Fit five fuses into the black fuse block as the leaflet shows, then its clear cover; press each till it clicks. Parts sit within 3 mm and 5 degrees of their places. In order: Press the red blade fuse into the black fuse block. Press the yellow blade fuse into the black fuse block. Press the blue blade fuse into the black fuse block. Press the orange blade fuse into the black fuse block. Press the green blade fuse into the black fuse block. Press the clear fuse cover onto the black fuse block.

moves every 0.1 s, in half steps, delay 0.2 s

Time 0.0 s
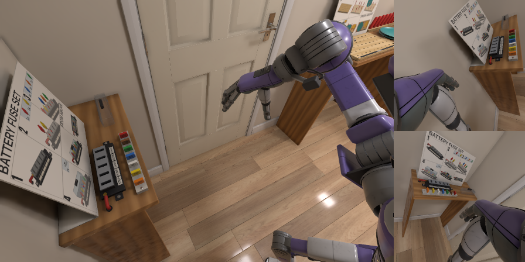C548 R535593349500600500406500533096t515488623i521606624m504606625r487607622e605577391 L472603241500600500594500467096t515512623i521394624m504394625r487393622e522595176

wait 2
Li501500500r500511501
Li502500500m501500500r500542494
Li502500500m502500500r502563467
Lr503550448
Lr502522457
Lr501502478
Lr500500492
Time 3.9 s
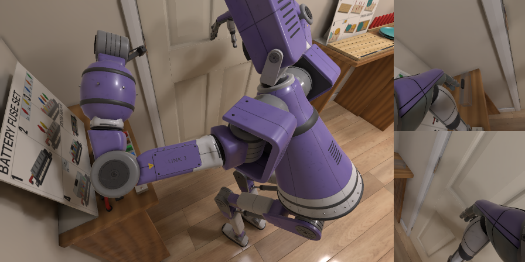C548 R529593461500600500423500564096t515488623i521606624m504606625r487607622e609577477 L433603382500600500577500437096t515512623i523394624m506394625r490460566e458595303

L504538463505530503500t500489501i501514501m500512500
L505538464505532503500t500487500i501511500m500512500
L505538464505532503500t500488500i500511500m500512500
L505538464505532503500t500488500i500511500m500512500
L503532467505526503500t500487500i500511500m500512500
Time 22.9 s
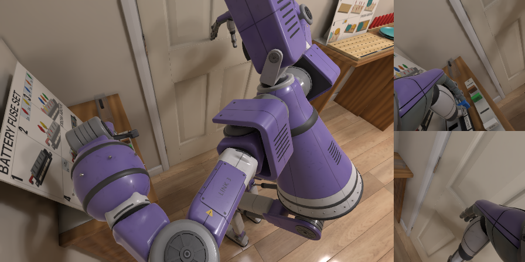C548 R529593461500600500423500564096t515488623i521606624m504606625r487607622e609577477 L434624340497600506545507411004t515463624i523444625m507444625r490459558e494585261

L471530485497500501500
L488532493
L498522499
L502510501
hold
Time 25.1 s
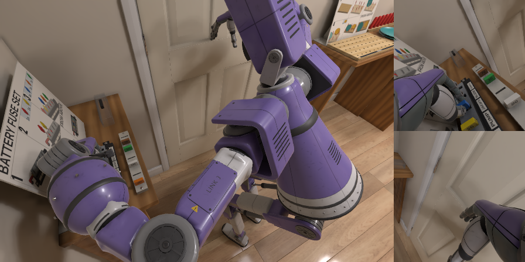C548 R529593461500600500423500564096t515488623i521606624m504606625r487607622e609577477 L422634334498600507543507410004t515463624i523444625m506444625r490457556e489588263

L501522498
L501526498
hold
L501520498
hold
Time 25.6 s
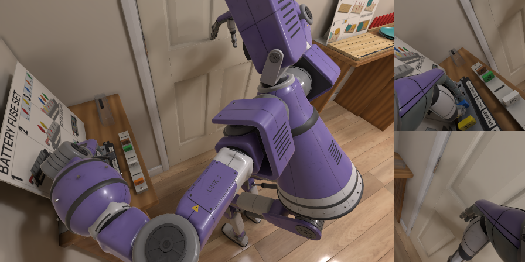C548 R530593461500600500423500564096t515488623i521606624m504606625r487607622e609577477 L422636334498600507543507410003t515462624i524444625m507444625r490457556e489588263

hold
L501510498t501487496i499506498m499506498
L501504498t501500500i500501500m500501500
L501502498t500501500i500499500m500499500
L501500498t500501500i500499500m500499500
L501482498t500501499i500498499m500498499
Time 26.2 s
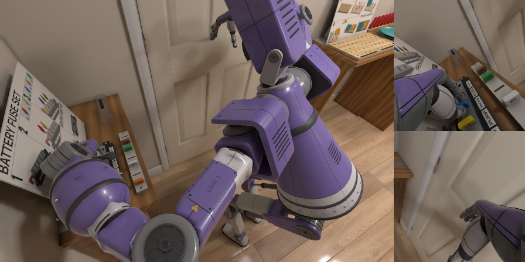C548 R529593461500600500423500564096t515488623i521606624m504606625r487607622e609577477 L422636334498600507543507410006t515464624i524443626m507443625r490457556e489588263

L507462497t500502499i500498499m500498499
L533460487t500502500
L565472473502498501500m500498500r500501503
L586488465t500501501i500499501r500502506e591468461
L598498460501498503500r500503507e603474464
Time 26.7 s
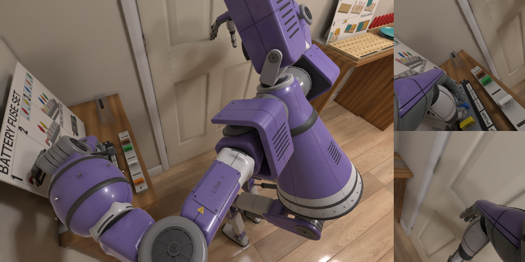C548 R529593461500600500423500564096t515488623i521606624m504606625r487607622e609577477 L427630332498600506543506410011t515466624i524440625m507441624r490457556e492586262

L598504460t500501500r500501505
L594510463500498500500m499499501r500501504
L569524474
L545538483
L518542492
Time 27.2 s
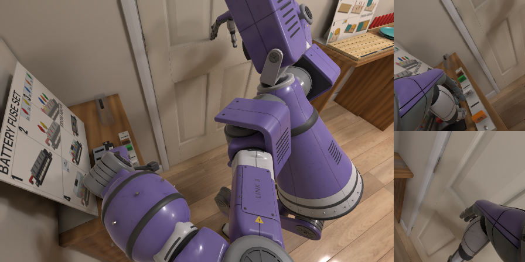C548 R529593461500600500423500564096t515488623i521606624m504606625r487607622e609577477 L451630322496600507545508411014t515467624i524439626m506439625r490460565e518579253

L505536499
L500522500
hold
hold
L500500500
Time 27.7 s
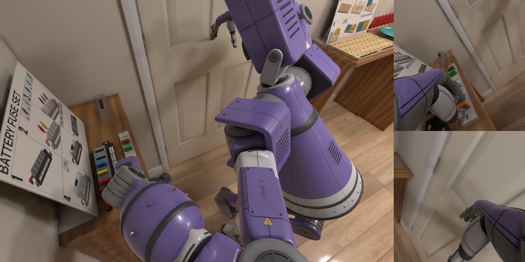C548 R529593461500600500423500564096t515488623i521606624m504606625r487607622e609577477 L455639321496600507545508411014t515468624i524439626m506438626r490460566e524579252

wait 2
Lt500496501i500506500m500506500
hold
Lt500495500i500506500m500506500
Lt500498500i500505500m500506500
Lt501493498i499503499m500503499
Lt502487496i498505498m500504497r500499498
Lt502482494i498506497m500506496r500500497
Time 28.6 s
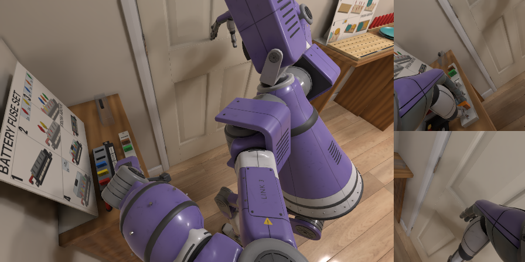C548 R529593461500600500423500564096t515488623i521606624m504606625r487607622e609577477 L455638321496600507545508411006t514466625i525445626m506444626r490460566e524579252

Li498507497r500500497
L500488500i498509496m499508496r500500497
L500468500r500500497
L497446501r500500497
L493430503
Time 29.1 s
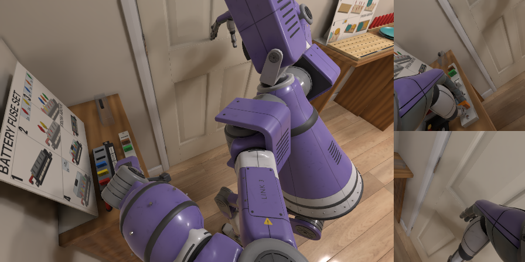C548 R529593461500600500423500564096t515488623i521606624m504606625r487607622e609577477 L455637321496600507545508411004t515464625i524445626m506444626r490460562e525579252

L472440516i499508497r500499497
L436468537
L412492550498500499500
L405500555498500499500r500499499
L404500557498500499500
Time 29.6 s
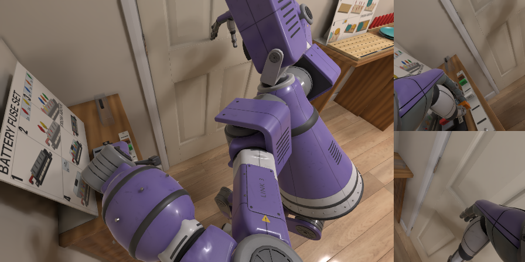C548 R529593461500600500423500564096t515488623i521606624m504606625r487607622e609577477 L449624324496600507545508411004t515464625i524445625m506444625r490459558e517577254

L404502557
L412508550r500499499
L431518538497498501500
L455526525
L479532511499500502500
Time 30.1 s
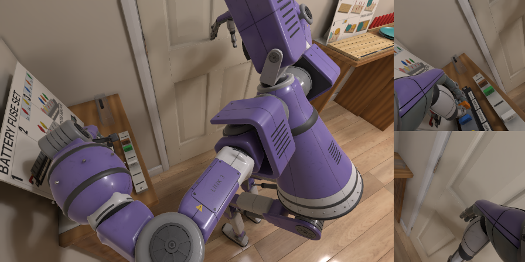C548 R529593461500600500423500564096t515488623i521606624m504606625r487607622e609577477 L424625339498600506545506411004t515464625i525445625m506444625r490458556e488586264

L493528503
hold
hold
hold
hold
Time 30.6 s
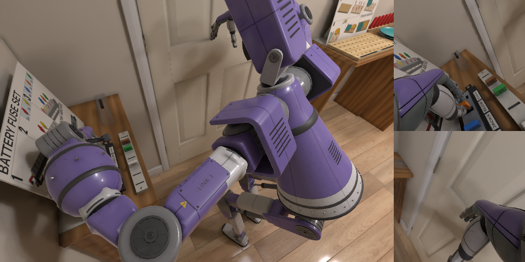C548 R529593461500600500423500564096t515488623i521606624m504606625r487607622e609577477 L418631342498600504545505411004t515464625i525445625m506444625r490457556e482590268

hold
L501504498499496502500
L503510499497494501500
L502512501
L500512504498498499500
L498510503
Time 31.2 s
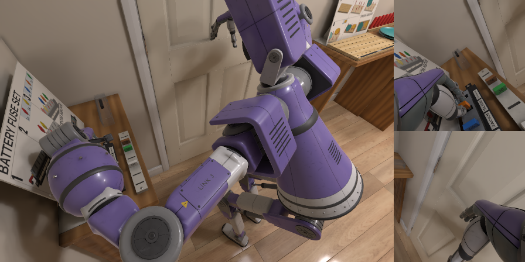C548 R529593461500600500423500564096t515488623i521606624m504606625r487607622e609577477 L419632342497600503547504412004t515464625i525445625m506444625r490457556e483590267

L500508500
hold
L500504500
hold
hold
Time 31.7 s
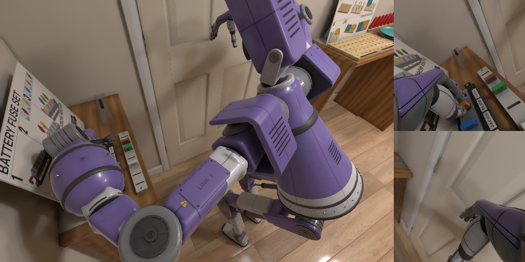C548 R529593461500600500423500564096t515488623i521606624m504606625r487607622e609577477 L418634342498600503548504412004t515464625i525445625m506444625r490457556e482590268

L501506498t503480493i497510497m500509496
L501510498t504472488i496514495m499512494
L501516498i496514494m499513494
L499520497t504472487
L499522497m500513493
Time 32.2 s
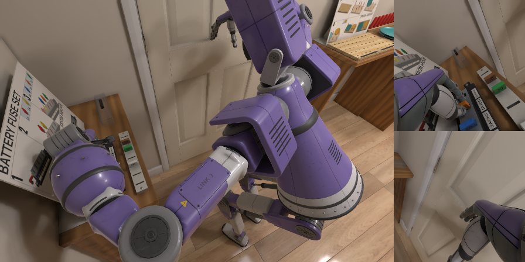C548 R529593461500600500423500564096t515488623i521606624m504606625r487607622e609577477 L419635342497600503548504412003t514463625i524445626m505445625r490457556e483590268

L499526497
hold
hold
L502516497
hold
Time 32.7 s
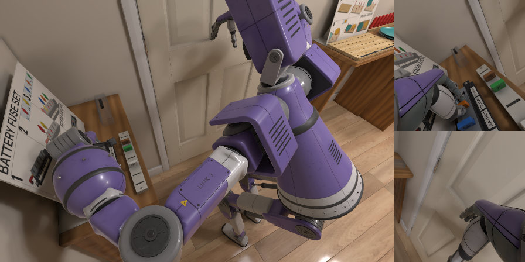C548 R529593461500600500423500564096t515488623i521606624m504606625r487607622e609577477 L418636342497600503548504412003t514463624i523445626m506445625r490457556e483590267

hold
L501510498t503479492i498511495m499510495
L501504498t501493498i499504499m500504499
L501502498t500501500i500499500m500499500
L501498498t500501500
L501482498t500502500i500499500m500499500
L506464501t500502500i500498500m500499500
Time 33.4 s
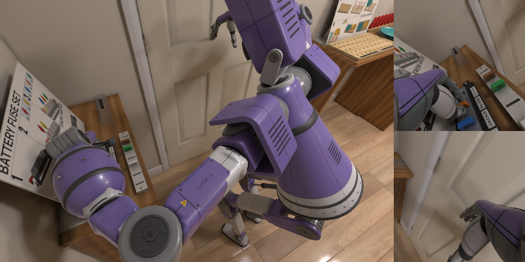C548 R529593461500600500423500564096t515488623i521606624m504606625r487607622e609577477 L418636342497600503548504412006t514464624i524444626m506443626r490457556e483590267

L530462516502502501500t500504499i499497499m500497499
L559472533504502500500t500502499i500496499r500501502
L578488544506504501500t501501500r500501505e527484481
L583504545506504501500i500499500r500503506
L564524533r500502506
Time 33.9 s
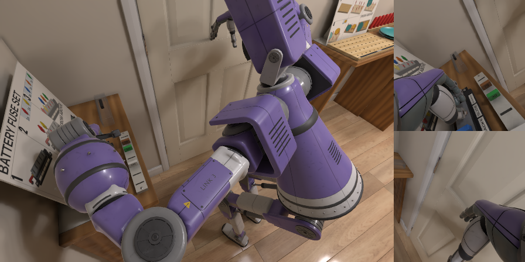C548 R529593461500600500423500564096t515488623i521606624m504606625r487607622e609577477 L425629345497600504547505412013t514467624i523440625m506439625r490457556e485588266

L537542520503502499500r500501505
L517544510
L505536503
L500520500r500500501
hold
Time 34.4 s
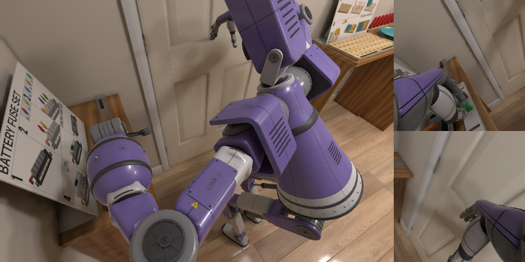C548 R529593461500600500423500564096t515488623i521606624m504606625r487607622e609577477 L439636353496600507545508411014t515467624i523439625m506439625r490460565e489585264

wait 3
Lt500496500i501504500m500504500
hold
Lt500496500i500505500m500504500
Lt500496500i500505500m500504500
Lt500501500i500501500m500499500
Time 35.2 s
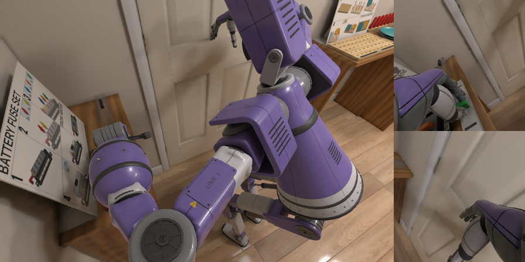C548 R529593461500600500423500564096t515488623i521606624m504606625r487607622e609577477 L439639353497600507545508411008t515465624i524442625m506442625r490460566e488585264

Lt501495498i499502499m500502499r500500499
Lt501489496i498504498m500504498r500500497
Lt502485495i498506497m499506497
L500490500r500500497
L500474500i499507498r500500497
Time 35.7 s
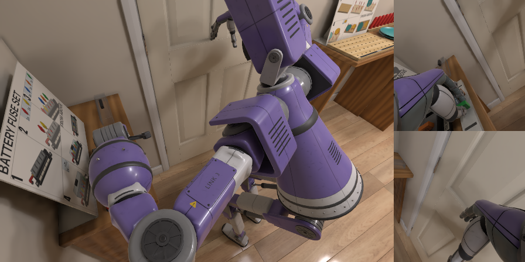C548 R529593461500600500423500564096t515488623i521606624m504606625r487607622e609577477 L439638353497600507545508411005t515463624i523443625m507443625r490460564e488585264

L500454500t501488496m500506498
L498436499r500500497
L479440497
L446460493498500499500r500499497
L417482490497500498500
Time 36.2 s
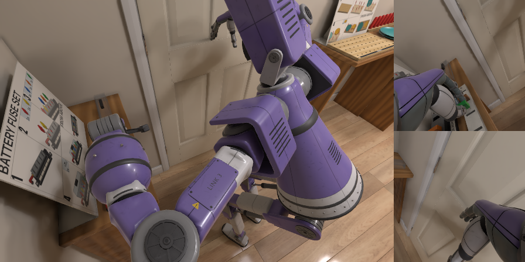C548 R529593461500600500423500564096t515488623i521606624m504606625r487607622e609577477 L439630353496600508545508411005t515463624i523444626m506443625r490460560e489585264

L405496488497500498500
L417508488496500500500r500499499
L438520491
L461528495497500501500
L482530499r499499499
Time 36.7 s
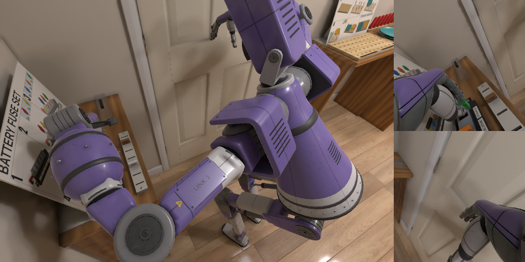C548 R529593461500600500423500564096t515488623i521606624m504606625r487607622e609577477 L418625350498600505545505411005t515463624i523444626m506443625r490458557e476596273

L496522500
L501512498
hold
hold
hold
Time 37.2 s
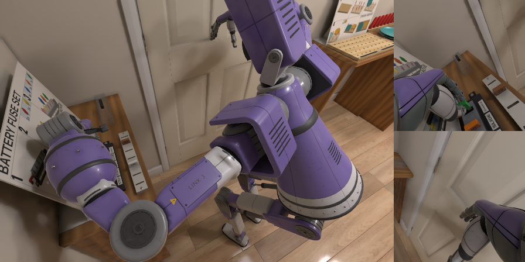C548 R529593461500600500423500564096t515488623i521606624m504606625r487607622e609577477 L415631349498600504545505411005t515463624i523444626m506443625r489457556e476597274

hold
L500504500503498499500
L500510500504496500500
L499512502504498500500
L499512502
L499510502
L500508500
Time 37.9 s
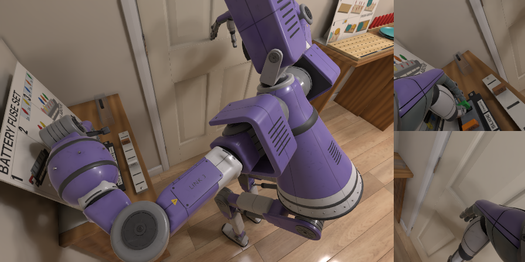C548 R529593461500600500423500564096t515488623i521606624m504606625r487607622e609577477 L415632350498600506546507412005t515463624i523444626m506443625r489457556e477596273

L500506500
hold
hold
L500506500t501481493i498510496m499509496
L501512498t502476490i498512495m499511494
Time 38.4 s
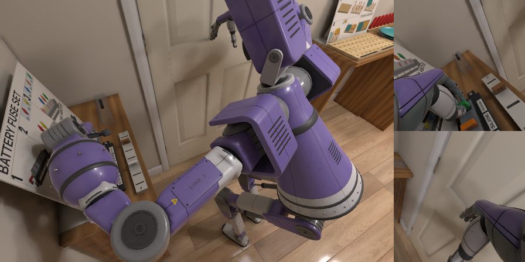C548 R529593461500600500423500564096t515488623i521606624m504606625r487607622e609577477 L415634350498600507546507411004t515463624i523444626m506443625r489457556e477596273

L501516498t502475490i498513495m499512494
L501520498
L501522498
L501526498
L501526498
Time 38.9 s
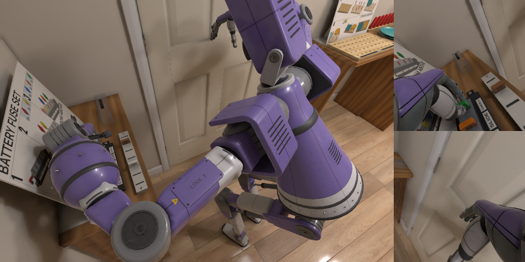C548 R529593461500600500423500564096t515488623i521606624m504606625r487607622e609577477 L415635350497600507546508412003t515462624i524444625m505444625r489457556e477596272

hold
hold
L500510500t502482493i497510496m500509496
L500504500t501494498i499503499m500503499
L500502500t500501500i500499500m500499500
L500498500t500501500i501499500m500499500
